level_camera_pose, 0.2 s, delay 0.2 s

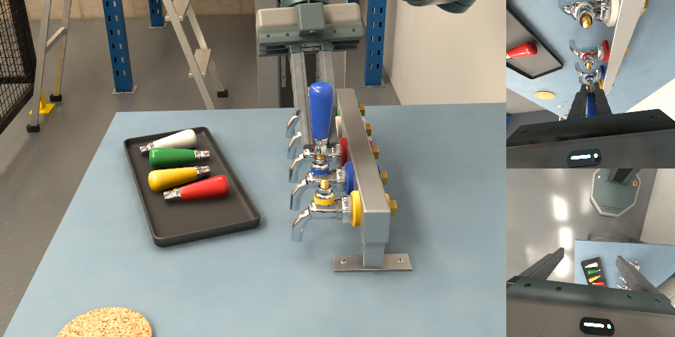R -164 110 1111, 0 100 0, 99 0 -11, 128. L 69 354 716, 5 76 -64, 100 -1 7, 18. Camera 471, -2 48 87, 100 4 0
R459528528500600500599500489128 L517589429505576436600499507018

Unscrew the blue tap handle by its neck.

L516588429541576450576501565007
